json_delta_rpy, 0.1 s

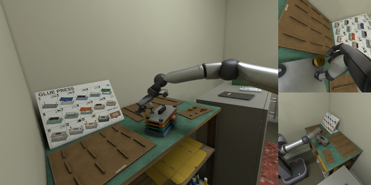R 627 42 89, 0 -1 -100, 57 82 -1, 19, tips 14 17 90, 14 61 91, 5 36 62, -8 34 55. Base. Camera 155 427 366, 77 -59 -24, -62 -78 -10

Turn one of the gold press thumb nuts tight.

{"arm": {"position": {"x": -7.3, "y": -5.6, "z": 0.9}, "grip": 0.22}}
